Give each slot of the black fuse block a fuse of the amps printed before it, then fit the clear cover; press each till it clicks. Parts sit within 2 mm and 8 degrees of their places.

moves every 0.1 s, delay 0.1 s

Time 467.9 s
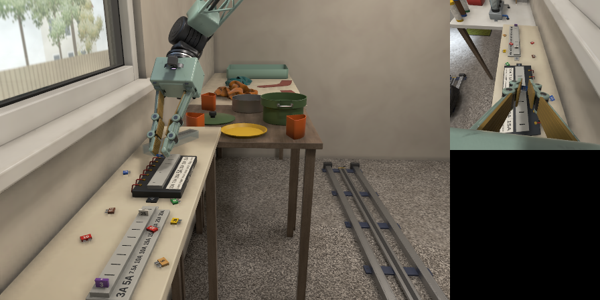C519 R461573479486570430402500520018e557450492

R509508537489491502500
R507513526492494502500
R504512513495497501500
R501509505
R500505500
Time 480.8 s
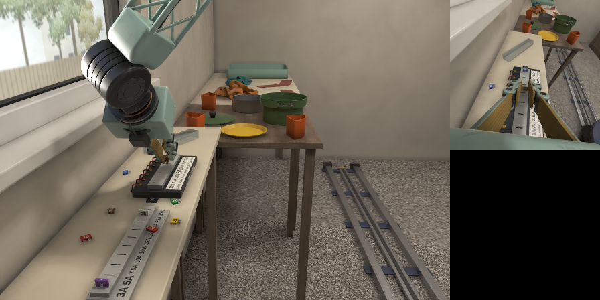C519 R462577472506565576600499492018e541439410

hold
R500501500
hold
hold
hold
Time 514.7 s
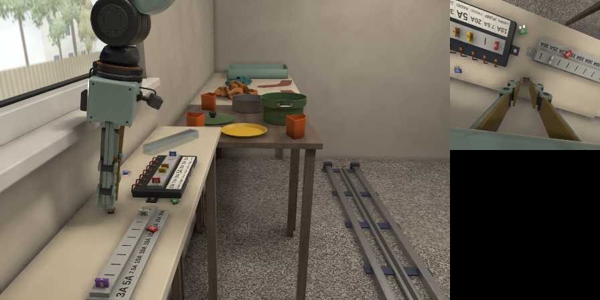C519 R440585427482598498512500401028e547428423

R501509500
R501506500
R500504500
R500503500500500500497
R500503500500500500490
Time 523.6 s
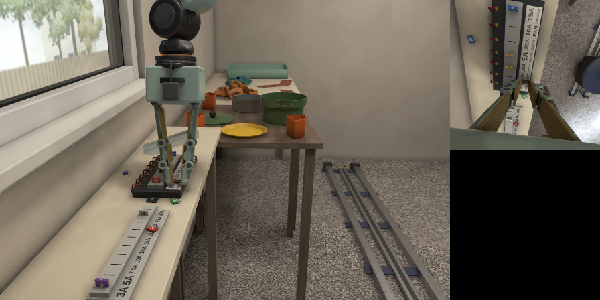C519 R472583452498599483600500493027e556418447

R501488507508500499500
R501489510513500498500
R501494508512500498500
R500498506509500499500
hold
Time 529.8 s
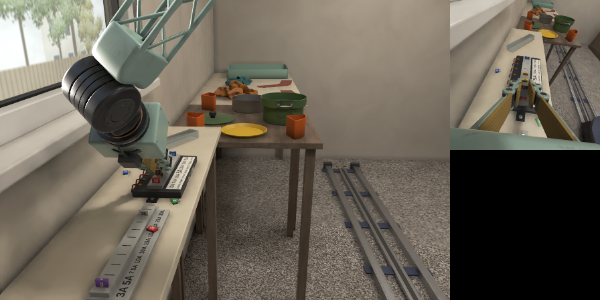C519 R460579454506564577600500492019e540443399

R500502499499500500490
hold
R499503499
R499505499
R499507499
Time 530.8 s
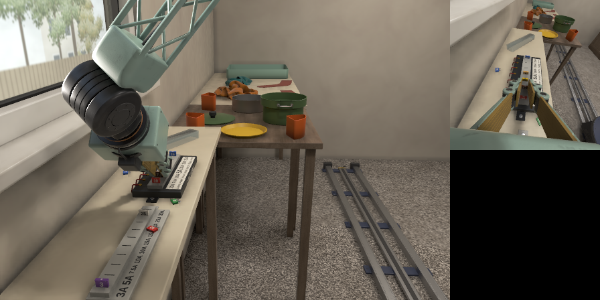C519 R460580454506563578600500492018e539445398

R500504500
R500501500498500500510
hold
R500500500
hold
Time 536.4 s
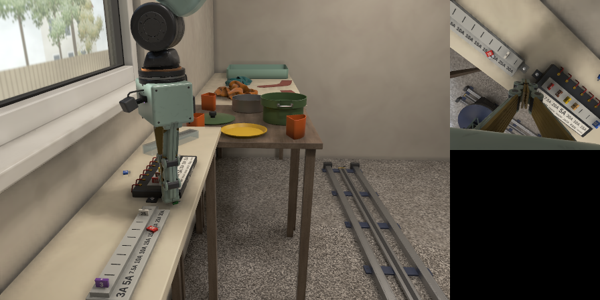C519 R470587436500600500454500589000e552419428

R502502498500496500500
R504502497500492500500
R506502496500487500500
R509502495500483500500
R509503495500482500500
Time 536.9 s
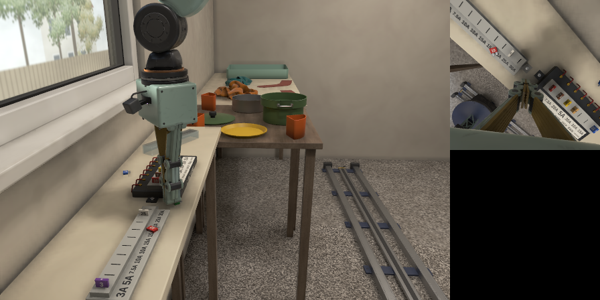C519 R472587435500600500442500581000e554417427

R509502495500483499500
R508503496500487499500
R504501498500491500500
R503498499
R501494500
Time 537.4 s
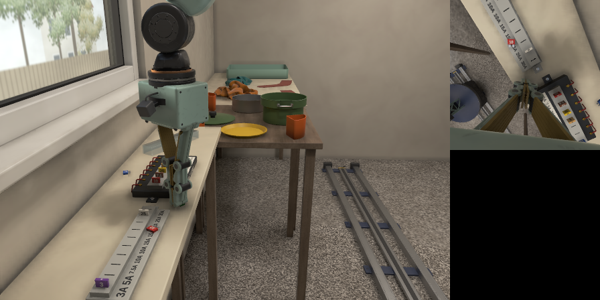C519 R475587433499600500424499565000e555415426

R500489500
R500489500
R500493500
hold
hold
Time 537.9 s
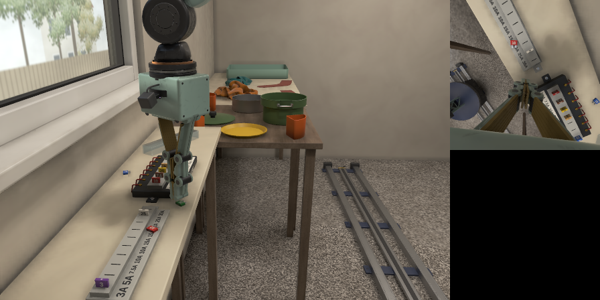C519 R475583433499600500424499565000e556413426

R500497500
R499494500500501500527
R496495499500504500500
R493499498500507500500
R494504498500506499500
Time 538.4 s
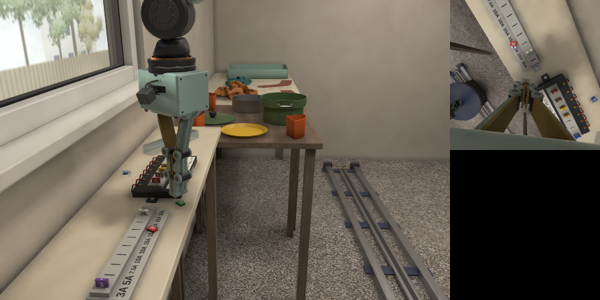C519 R474582433500600500427499568006e556413426

R497505499
hold
hold
hold
R500506500
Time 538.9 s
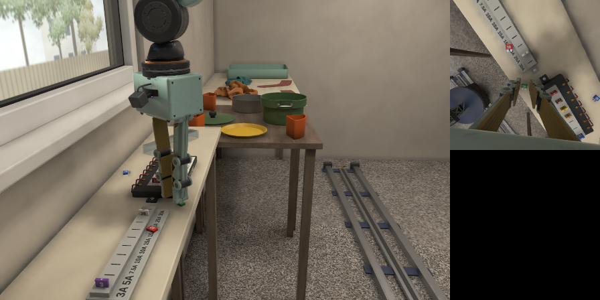C519 R473583432500600500429500571027e555415426

R500512500500499501500
R500513500
R500509500
R500505500
R500504500
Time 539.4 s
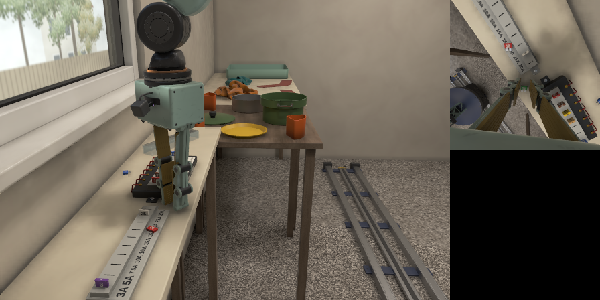C519 R473588432500600500429500570027e554417426

R501502500500500500490
R501502500500500500485
hold
R500502500500500500500
hold
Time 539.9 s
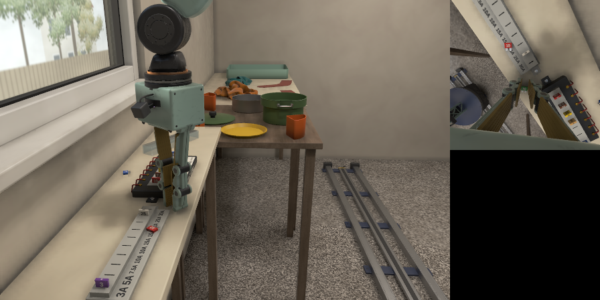C519 R473588432500600500429500570019e553417426

hold
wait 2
R500497500
R499491502499499501500
R498479511496495504500
R498473521492491508500
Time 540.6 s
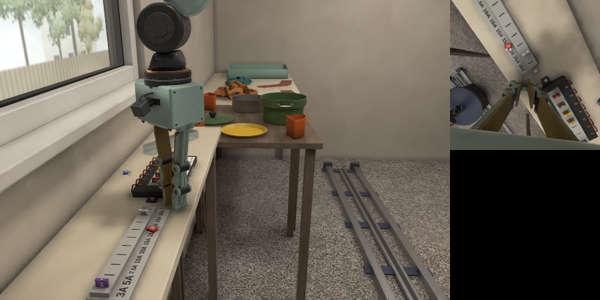C519 R472585433499600499428500569018e556414427

R497477527488489509500
R496486528486488509500
R495492528486488509500
R495492530486488510500
R495493532485487510500
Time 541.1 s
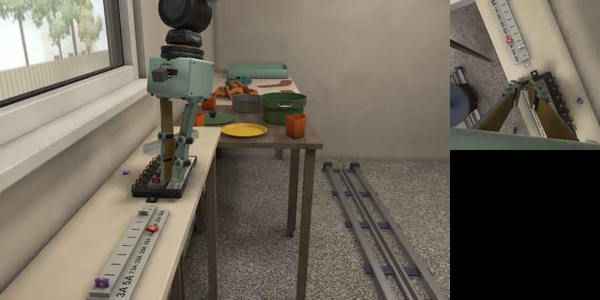C519 R470576446487597478415501553018e562411448

R494495534484486509500
R492495537482485509500
R491495540479484509500
R491498540478484509500
R491500536479485507500
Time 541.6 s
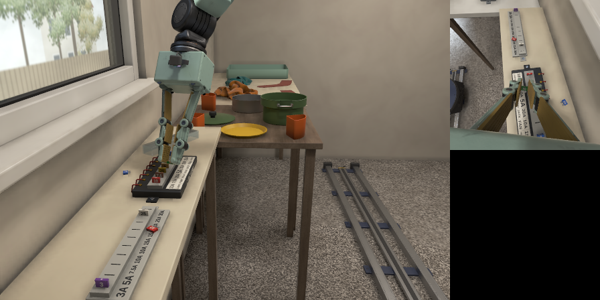C519 R466573465486583447404501528018e559429476

R492501531482487506500
R494506526485490504500
R496511519488493503500
R497512511492496502500
R499509504
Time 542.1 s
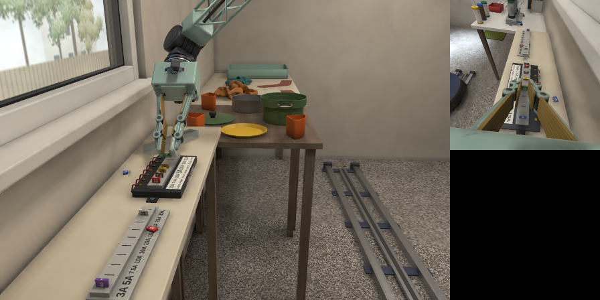C519 R462576478495566425400501508018e554459493

hold
R500502500
R500501500
hold
hold
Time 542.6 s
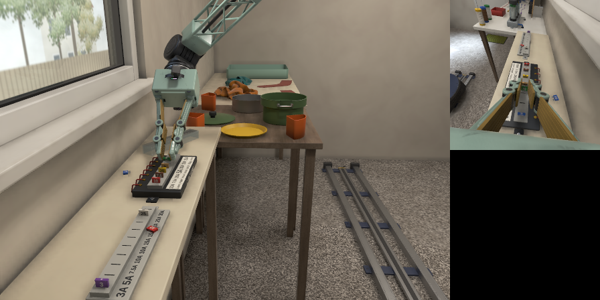C519 R462578479494564424400500508018e553460493

R500502500
R500504500
R500505500
R500504500
R500503502
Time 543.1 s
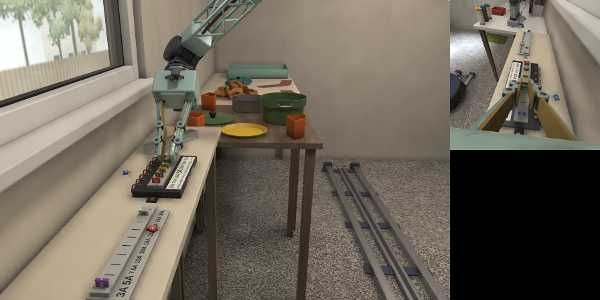C519 R462579479494564424400500507019e553461493

R500501503
R501500504
R501500506
R501499507
R501500508
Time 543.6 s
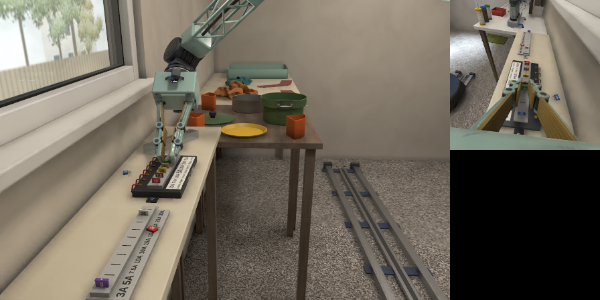C519 R462579479494564423400500507019e553462494

R501501507501500500504
R501502507
hold
hold
hold
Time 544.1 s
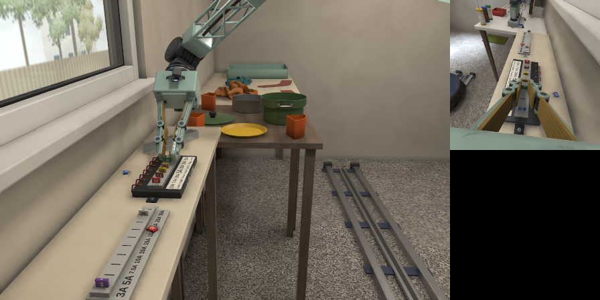C519 R462579482494564423400500507019e554463495

R500501501
hold
hold
R500502500501500500490
hold
R500503500
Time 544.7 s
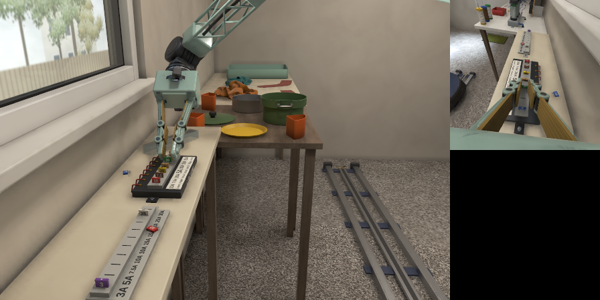C519 R462579482494564424400500507018e554462495

R500504500
R500507500
R500509500
R500510500
R500510500
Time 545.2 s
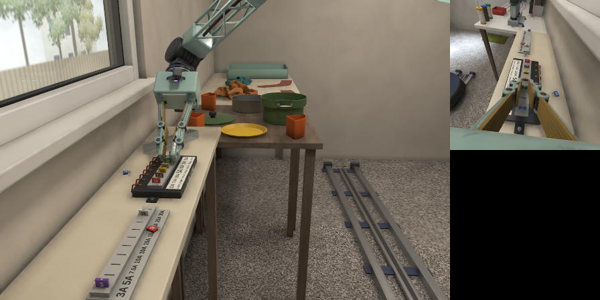C519 R462580482494564423400500507018e553464495

R500508500
hold
R500505500
R500501500501500500510
hold
hold
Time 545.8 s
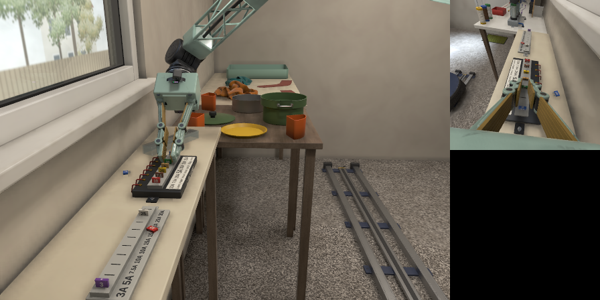C519 R462580482494564423400500507019e554464496

hold
hold
hold
R500495499500501500496
R500490496501502500500
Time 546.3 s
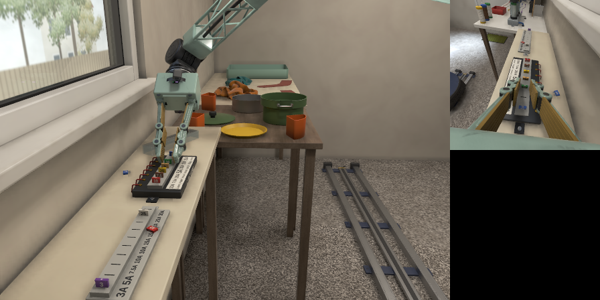C519 R462580482494564424400500507028e554463495

R501488488504507499500
R501490478507512498500
R503491473509515498500
R503493469511517497500
R503495465512519495500
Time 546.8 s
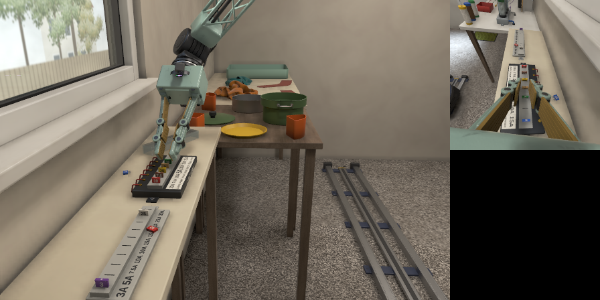C519 R463575472481570431403500526024e559437485

R503496459513522493500
R503498454514525491500
R503498453514526490500
R502499458512523490500
R502500464510520490500
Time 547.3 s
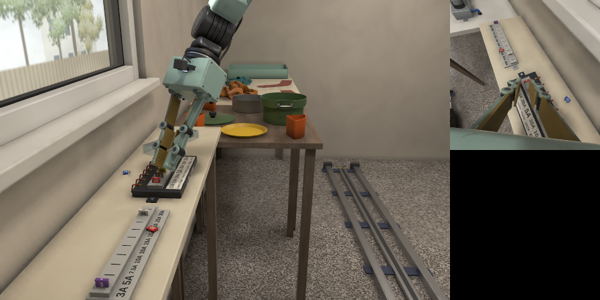C519 R466574450466585460424501565024e565409456

R501501468508517491500
R500501472506514492500
R499501477505513492500
R499501478504512493500
R499500478504512493500
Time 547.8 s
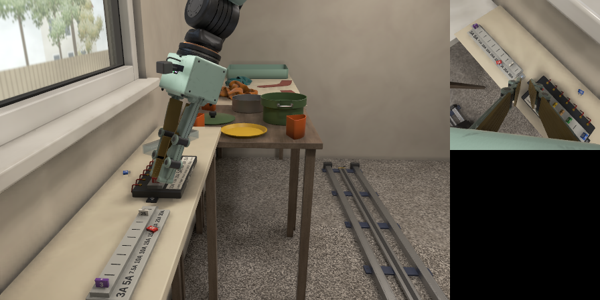C519 R467575435470593480446501584024e565404437

R500501478504512493500
R500502478503513493500
R500502478502513493500
R500502479502513493500
R500503478503514492500
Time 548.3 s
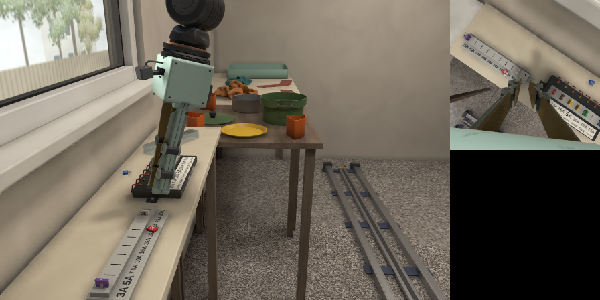C519 R467575423478597491466501594024e563404424

R500503473502517491500
R499503469502519490500
R500505468501519489500
R500508470500518489500
R500510478500515492500
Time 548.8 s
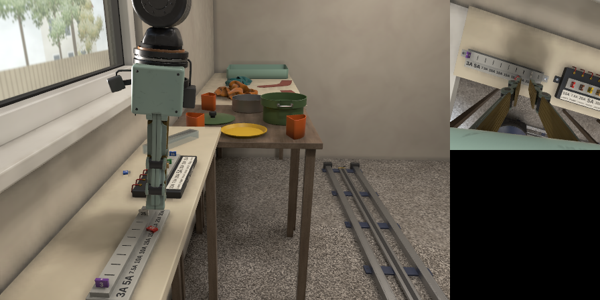C519 R468577408494600500498500600024e557412410

R500509487500508496500
R500506496499502499500
hold
R500502500499500500500
hold
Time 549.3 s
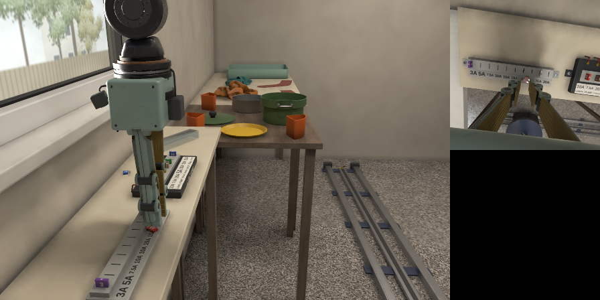C519 R468580404500600500508500600024e554416408

R500500500
R500500500500500500476
hold
hold
hold
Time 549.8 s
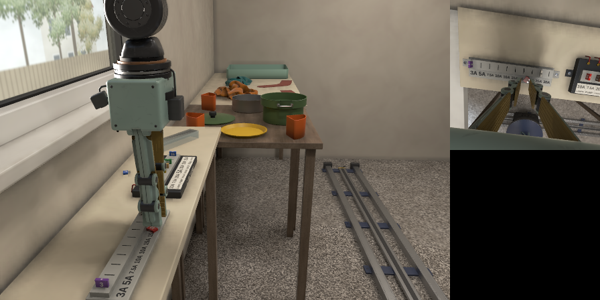C519 R468580404500600500508500600020e554416408

hold
hold
R500503501
R501509501500499500500
R501513501
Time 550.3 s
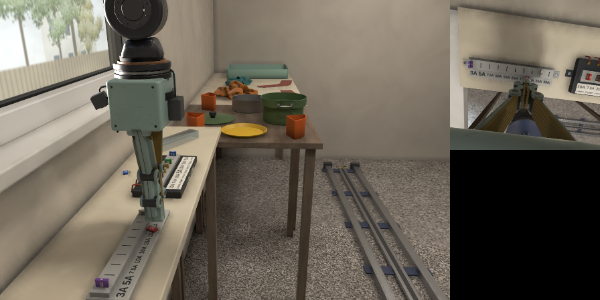C519 R468581404500600500508500600000e554416408

R501512501
R500507500
R500504500
R500502499500498500500
R500502499500495500500
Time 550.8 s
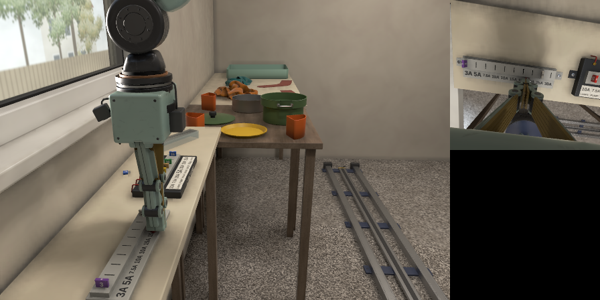C519 R468585404500600500507500600000e552418408

R500502498500491500500
R500502497500486500500
R500502496500483500500
R501502496500482500500
R501502496500482500500
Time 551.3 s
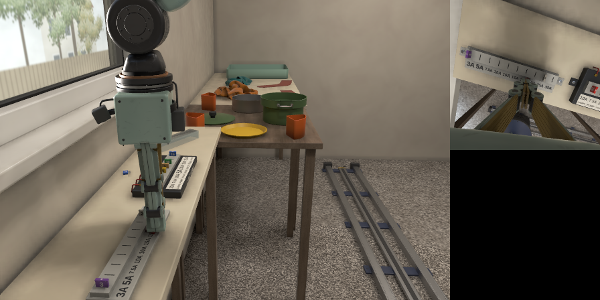C519 R468585403500600500485500599000e553418407

R501502496500482500500
R500502496500482500500
R500502496500482500500
R500502496500482499500
R500502496500481499500
